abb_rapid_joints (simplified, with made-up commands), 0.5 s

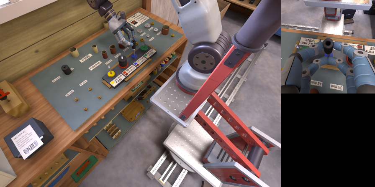R joints -7 38 103 -1 84 -91, 661 44 952, -71 -12 -70, -16 99 0, 17, tips 19 -16 147, 18 17 147, -18 5 143, -18 -6 143. Torso joints 408. Base. Camera 228 465 1444, 32 -38 -87, -75 -66 1
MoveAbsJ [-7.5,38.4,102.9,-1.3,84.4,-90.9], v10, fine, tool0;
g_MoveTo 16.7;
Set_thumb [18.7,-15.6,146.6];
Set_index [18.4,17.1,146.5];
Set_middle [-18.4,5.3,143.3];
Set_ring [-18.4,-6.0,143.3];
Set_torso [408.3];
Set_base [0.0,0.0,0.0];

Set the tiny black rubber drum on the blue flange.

MoveAbsJ [-7.5,38.8,102.9,-1.3,84.0,-90.9], v10, fine, tool0;
g_MoveTo 2.1;
Set_thumb [18.7,-1.0,140.7];
Set_index [18.4,-4.2,137.9];
Set_middle [-18.4,-5.6,137.5];
Set_ring [-18.4,4.8,138.2];
